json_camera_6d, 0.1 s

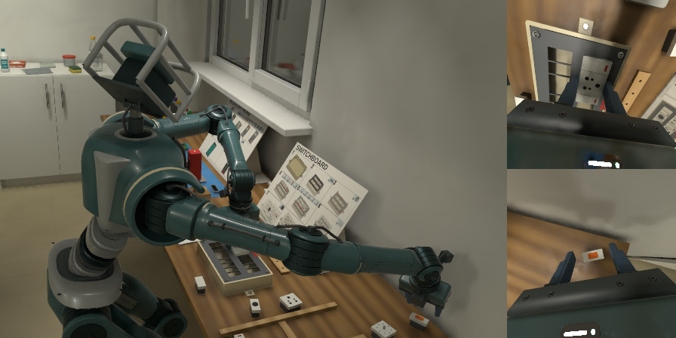R 437 348 1201, 25 65 72, 78 30 -55, 62. L -50 225 1421, -8 92 38, 91 -9 41, 44. Base. Camera 814, 9 -92 -38
{"right": {"position": [0.437, 0.348, 1.201], "rotation": [0.569, -0.697, 0.435, 0.783, 0.299, -0.545], "gripper": 0.062}, "left": {"position": [-0.050, 0.225, 1.421], "rotation": [-0.406, -0.382, 0.830, 0.910, -0.086, 0.406], "gripper": 0.044}, "base": [0.000, 0.000, 0.000]}

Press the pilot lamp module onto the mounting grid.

{"right": {"position": [0.434, 0.361, 1.206], "rotation": [0.571, -0.701, 0.427, 0.782, 0.308, -0.542], "gripper": 0.062}, "left": {"position": [-0.049, 0.223, 1.420], "rotation": [-0.406, -0.382, 0.830, 0.910, -0.087, 0.405], "gripper": 0.033}, "base": [0.000, 0.000, 0.000]}
